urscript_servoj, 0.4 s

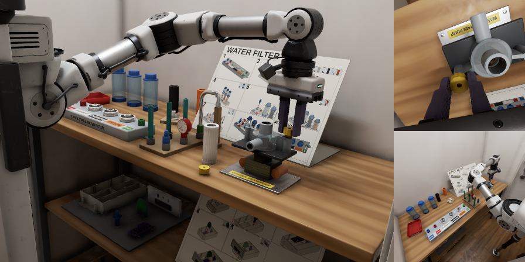R joints 4 113 88 83 68 94 -82, 610 -415 128, 0 0 -100, 11 99 0, 25. Torso joints 550. Base. Camera -128 -758 365, 73 61 -31, 65 -76 5
servoj([0.0709, 1.9688, 1.5375, 1.4547, 1.1809, 1.6485, -1.4338])
rq_move(198)
set_torso([0.550])
set_base([0.000, 0.000, 0.0000])

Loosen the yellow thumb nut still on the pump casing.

servoj([0.0710, 1.9686, 1.5368, 1.4539, 1.1781, 1.6500, -2.3408])
rq_move(223)
set_base([0.000, 0.000, -0.0001])
